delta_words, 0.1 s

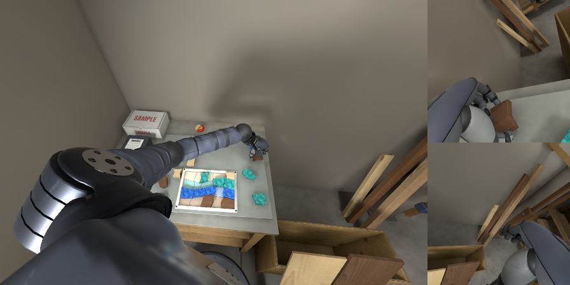R 559 298 24, 0 100 0, 64 0 77, 96, tips 15 -12 123, 21 106 124, 4 106 125, -13 107 122, -28 104 102. L 221 683 486, 0 100 0, -94 0 -35, 29, tips 15 -15 124, 15 -76 125, 7 -43 69, -10 -40 61, -21 -39 55. Head 40 50. Camera 735, 0 77 64, 100 0 0

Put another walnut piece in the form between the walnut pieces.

R left 1 L left 21 up 11 near 24 ccw 6 close 15t501479496i502521496m500500498r500500498l500500499
